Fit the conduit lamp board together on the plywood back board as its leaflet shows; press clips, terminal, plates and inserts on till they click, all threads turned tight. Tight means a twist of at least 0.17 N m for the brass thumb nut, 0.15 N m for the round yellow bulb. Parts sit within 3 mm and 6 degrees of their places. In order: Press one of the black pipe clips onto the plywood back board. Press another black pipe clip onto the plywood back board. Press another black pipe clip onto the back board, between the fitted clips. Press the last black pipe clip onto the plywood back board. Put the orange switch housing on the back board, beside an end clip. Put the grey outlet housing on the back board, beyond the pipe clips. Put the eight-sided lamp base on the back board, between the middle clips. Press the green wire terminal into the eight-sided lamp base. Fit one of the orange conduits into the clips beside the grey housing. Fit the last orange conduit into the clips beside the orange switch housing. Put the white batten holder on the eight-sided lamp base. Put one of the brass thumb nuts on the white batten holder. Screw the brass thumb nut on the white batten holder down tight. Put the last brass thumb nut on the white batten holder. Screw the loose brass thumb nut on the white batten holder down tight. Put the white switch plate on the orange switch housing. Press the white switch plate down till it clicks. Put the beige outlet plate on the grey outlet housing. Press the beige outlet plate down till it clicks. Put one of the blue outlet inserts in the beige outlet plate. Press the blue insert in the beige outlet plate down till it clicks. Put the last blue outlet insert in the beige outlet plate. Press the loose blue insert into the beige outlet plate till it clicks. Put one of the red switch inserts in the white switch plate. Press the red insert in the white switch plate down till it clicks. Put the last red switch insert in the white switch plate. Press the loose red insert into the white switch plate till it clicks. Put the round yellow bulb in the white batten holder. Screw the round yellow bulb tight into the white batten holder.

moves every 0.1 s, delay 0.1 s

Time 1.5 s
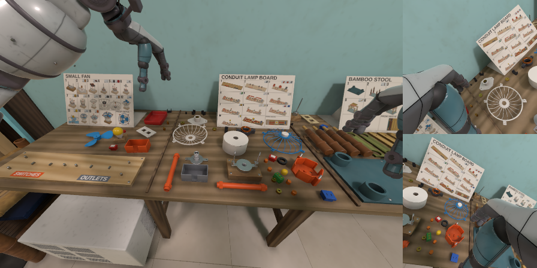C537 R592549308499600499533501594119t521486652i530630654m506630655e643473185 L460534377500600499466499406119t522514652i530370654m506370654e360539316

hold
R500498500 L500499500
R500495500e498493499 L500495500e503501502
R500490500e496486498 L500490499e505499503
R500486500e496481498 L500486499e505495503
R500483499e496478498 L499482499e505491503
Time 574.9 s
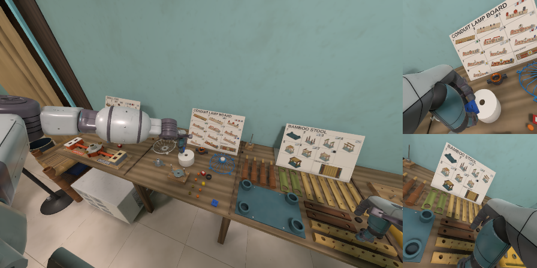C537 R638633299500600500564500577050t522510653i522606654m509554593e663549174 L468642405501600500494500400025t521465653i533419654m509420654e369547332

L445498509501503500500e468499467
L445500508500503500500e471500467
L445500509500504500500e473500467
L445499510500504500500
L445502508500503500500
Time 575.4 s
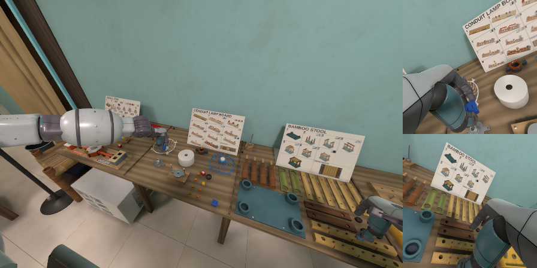C537 R638632299500600500564500577050t522510653i522606654m509554593e663549174 L437642410500600500486500401025t521465653i533419654m509420654e353547314

L445499509500503500500
L445500508500504500500
L445500508500504500500
L445499509501503500500
L445499509501503500500
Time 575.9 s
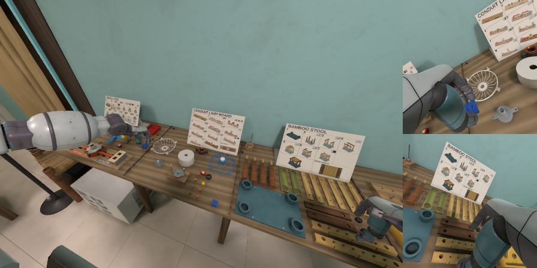C537 R638632299500600500564500577050t522510653i522606654m509554593e663549174 L404642415501600501479501402025t521465653i533419654m509420654e342549297

L445501508500503500500
L445501509500503500500
L445500509500504501500
L445501509500504501500
L446505508500503501500
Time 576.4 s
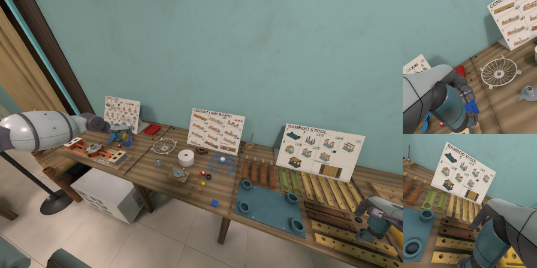C537 R638632299500600500564500577050t522510653i522606654m509554593e663549174 L377642419501600500473500404025t521465653i533419654m509420654e339549292

L451516508500503501500
L458528507500504501500
L471538505501504500500e510502521
L484541503501503500500e511504521
L494534502
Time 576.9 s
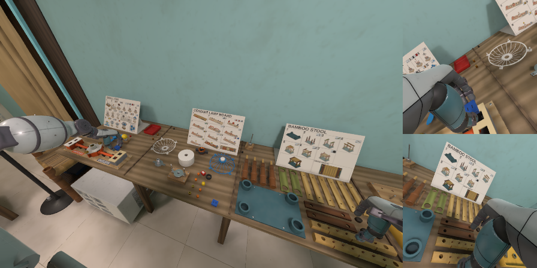C537 R638632299500600500564500577050t522510653i522606654m509554593e663549174 L355658424501600501466501406025t521465653i533419654m509420654e343551300

L499528498
L500511500
hold
hold
hold
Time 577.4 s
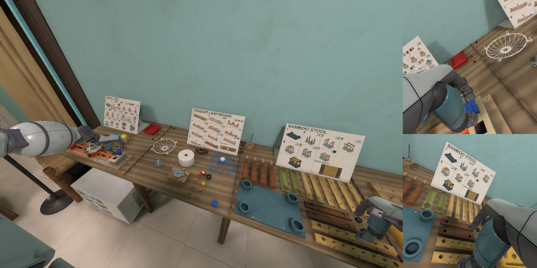C537 R638632299500600500564500577050t522510653i522606654m509554593e663549174 L355665423501600501465501406025t521465653i533419654m509420654e345553303

L501502501500503500500
L501504503500505500500
L500504503
L500503502
L500503501
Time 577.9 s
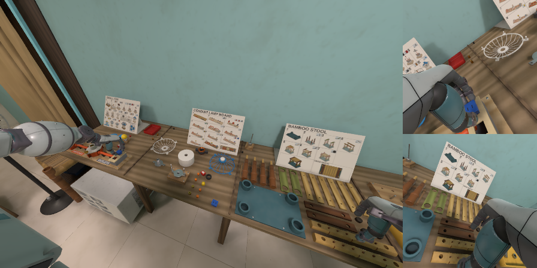C537 R638633299500600500564500577050t522510653i522606654m509554593e663549174 L355666424501600501461501408025t521465653i533419654m509420654e346554304

L500503502
L499503502
L500503502
L500504501
L500503500
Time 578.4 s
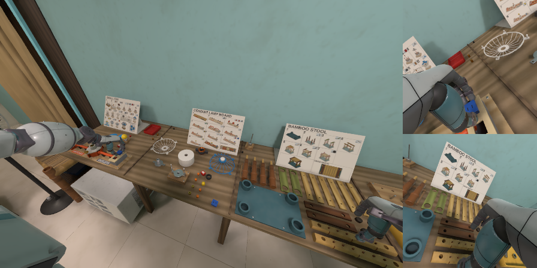C537 R638633299500600500564500577050t522510653i522606654m509554593e663549174 L355668425501600501461501408025t521465653i533419654m509420654e347555306

L500502500
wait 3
L500501500
Lt501482495m500508497
hold
hold
Lt500491498i499504499m500504499
Lt500501500i500501500m499500500
